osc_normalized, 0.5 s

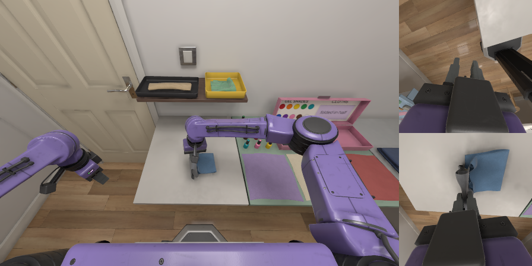R 450 28 118, -1 8 -100, 18 -98 -8, 12. L 326 380 182, 0 1 -100, -50 -87 0, 30. Base. Head 0 50. Camera 127 1 683, 64 0 -77, 0 -100 0

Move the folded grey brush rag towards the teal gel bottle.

[0.041, -0.244, 0.003, 0.332, 0.045, -0.082, 0.84, 0.000, 0.000, 0.000, 0.000, 0.000, 0.000, 0.37, 0.000, 0.000, 0.000, 0.000, 0.000]
